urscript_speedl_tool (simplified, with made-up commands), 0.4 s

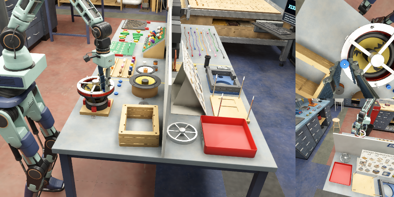R -181 660 1166, 1 100 0, -73 0 68, 23. Base. Camera 831, 2 53 85, 100 -4 0

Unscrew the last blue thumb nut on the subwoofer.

speedl(in_tool([0.003, -0.001, 0.000, 0.01, -0.01, -2.11]), a=5)
rq_move(220)
set_base([0.000, 0.000, 0.000])
